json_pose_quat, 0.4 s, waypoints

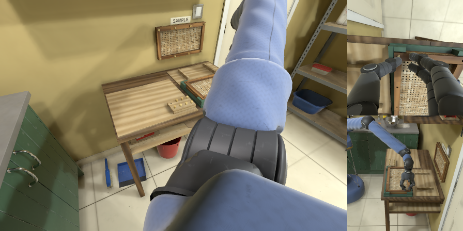R 197 -1229 83, 0 1 -100, -81 59 0, 16, tips 0 -20 176, 15 19 178, -15 19 178. Base. Head -63 42. Camera 90 -86 583, 34 -66 -67, -89 -45 0
{"arm": {"position": [0.197, -1.229, 0.083], "rotation": [0.003, -0.453, 0.892, 0.004], "gripper": 0.016, "thumb": [0.000, -0.020, 0.176], "index": [0.015, 0.019, 0.178], "middle": [-0.015, 0.019, 0.178]}, "base": [0.000, 0.000, 0.000], "head": [-1.098, 0.729]}

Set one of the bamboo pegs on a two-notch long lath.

{"arm": {"position": [0.197, -1.229, 0.076], "gripper": 0.017, "thumb": [0.000, -0.021, 0.177]}}
